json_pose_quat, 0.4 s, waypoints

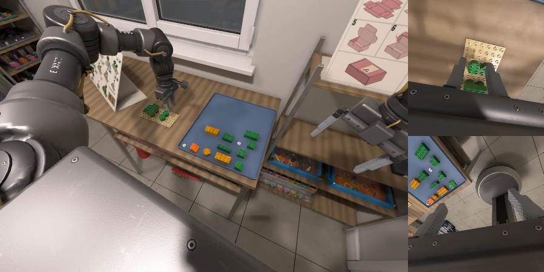R 468 -131 286, -5 21 -98, -32 -93 -18, 110. L 548 482 86, 0 0 -100, -100 -8 0, 35. Camera 115 39 621, 53 31 -79, 51 -86 0
{"right": {"position": [0.468, -0.131, 0.286], "rotation": [0.101, -0.981, 0.160, 0.042], "gripper": 0.110}, "left": {"position": [0.548, 0.482, 0.086], "rotation": [0.002, -0.735, 0.678, 0.000], "gripper": 0.035}}

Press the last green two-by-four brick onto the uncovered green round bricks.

{"left": {"position": [0.582, 0.324, 0.087], "rotation": [0.000, -0.735, 0.678, 0.000]}}
